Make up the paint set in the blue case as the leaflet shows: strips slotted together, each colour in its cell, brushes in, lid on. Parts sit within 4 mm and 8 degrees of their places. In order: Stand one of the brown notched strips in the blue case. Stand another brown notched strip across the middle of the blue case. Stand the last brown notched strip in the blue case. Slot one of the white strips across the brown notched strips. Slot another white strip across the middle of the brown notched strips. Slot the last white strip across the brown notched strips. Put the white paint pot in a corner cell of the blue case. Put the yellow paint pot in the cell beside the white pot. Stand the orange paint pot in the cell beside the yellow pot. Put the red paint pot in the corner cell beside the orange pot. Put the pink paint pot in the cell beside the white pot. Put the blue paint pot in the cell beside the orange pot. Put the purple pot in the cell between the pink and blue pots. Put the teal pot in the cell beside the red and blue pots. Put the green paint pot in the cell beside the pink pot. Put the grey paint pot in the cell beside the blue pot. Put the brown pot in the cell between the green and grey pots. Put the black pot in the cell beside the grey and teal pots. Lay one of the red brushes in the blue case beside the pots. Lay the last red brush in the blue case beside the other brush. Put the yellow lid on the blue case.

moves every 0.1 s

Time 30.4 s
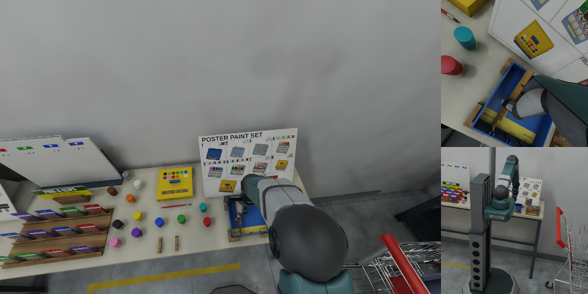C551 R522694312497578437504563578000t538548618i521552622m505540564e530567265 E583552

Rt501500500i499484492
Rt501499502i498485491
Rt501498504i498488493
Rt501498504i499495498
Ri501505504
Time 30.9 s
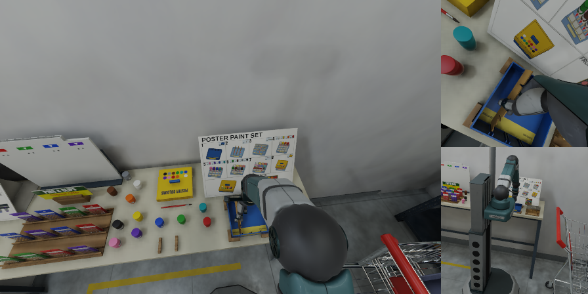C551 R522694312497578437504563577000t540544623i519535614m505540564e530567265 E583552

Rt500502499i501515509
hold
R499501500t503499498i500505502
Rt500492500i500498498
R500500500t501500497
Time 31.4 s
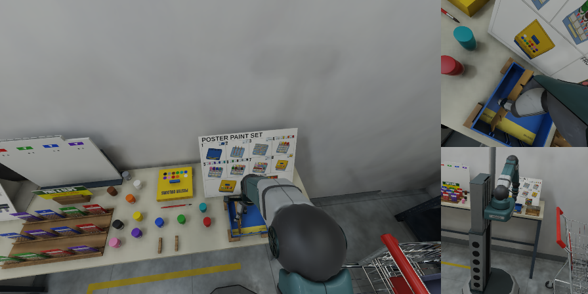C551 R522694312497578437504563577000t542542621i520546620m505540564e529567265 E583552

Rt504503497
hold
R501497499504500500500t504502499
R502494499510501501500
R503491499513501501500
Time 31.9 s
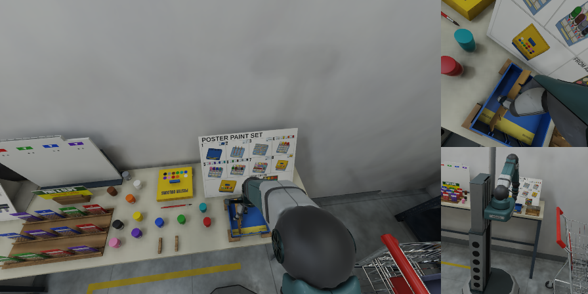C551 R523693312496583444505556583000t547546618i520545620m505540564e530564264 E583552

R503492499512501501500
R502495500508501500500
hold
hold
R500500500500500500500
Rt491500502
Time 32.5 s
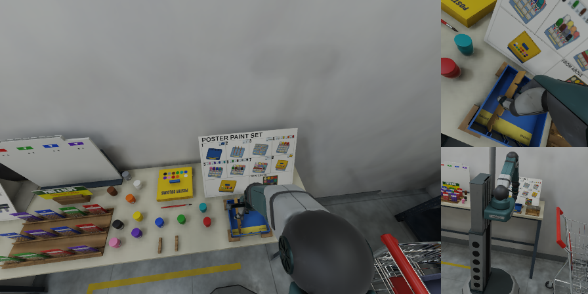C551 R523691312495588452505548588000t547547618i520545620m505540564e531559260 E583552

Rt483501503
Rt483501503
Rt483502501
Rt479503500
Rt478504499i500499500
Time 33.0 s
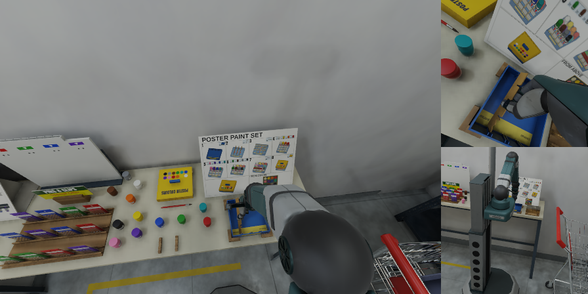C551 R523691312495588452505548588000t534546621i520546620m505540564e531559260 E583552

Rt479505498
Rt479506497
Ri501499499
Rt479507497
hold
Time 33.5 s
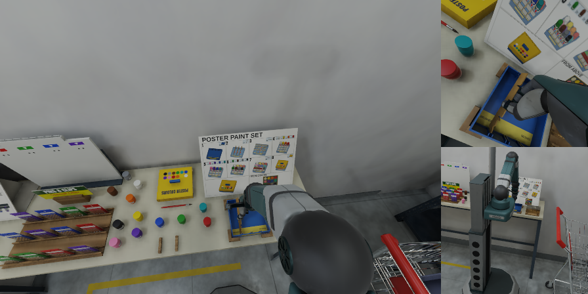C551 R523691312495588452506548588000t533546621i521545619m505540564e530559260 E583552

hold
R502494500
R502488500499498500500
R502485500496498500500
R502486499492498499500
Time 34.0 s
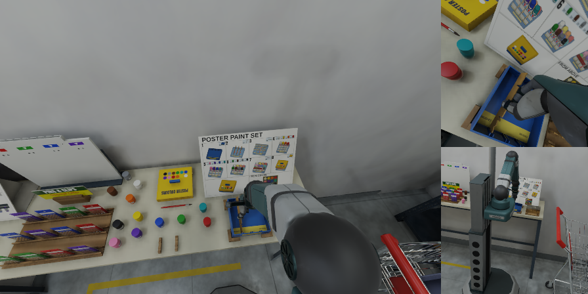C551 R523687312495587451506550587000t532546621i521545619m505540564e531557259 E583552

R501490500489498499500
R501494500488498499500
R500498500t481504500i499500501
R500499500497499500500t478505499
Rt479507499
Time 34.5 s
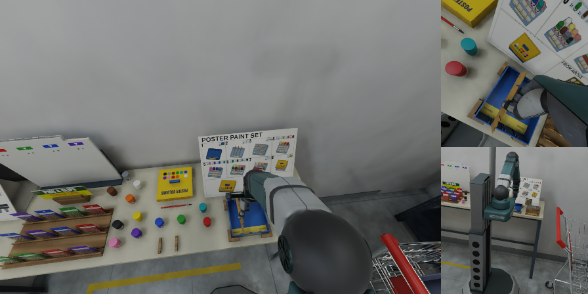C551 R523684311497579439504561579000t531546622i520545620m505540564e530559260 E583552

Rt479507497
R500500500500501500500t479507497i501499499
R499502502499503500500t478505497i501498498
R499503503499504500500
R499505502
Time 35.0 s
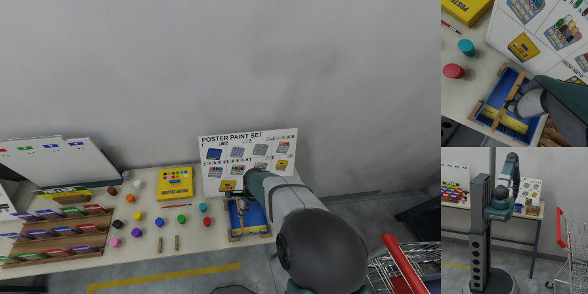C551 R523685312495578438507562578000t531547621i520547620m505540564e530561261 E583552

R500505500500501500500
R501504498
R501502498
R500503499498500500500
R500505500496500500500
